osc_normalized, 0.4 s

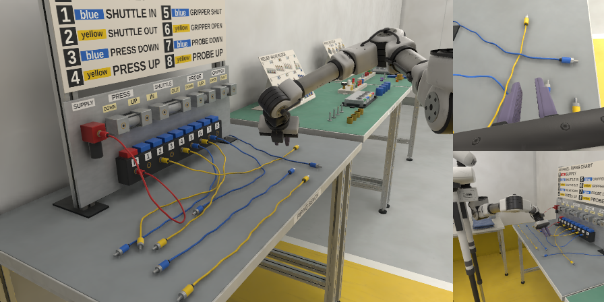R 697 -180 111, 19 -68 -70, -96 -26 0, 21. Base. Camera 231 880 488, 50 -80 -33, -85 -53 -3

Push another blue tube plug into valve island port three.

[-0.129, 0.013, -0.272, 0.009, 0.005, -0.385, 0.61, 0.000, 0.000, 0.000]
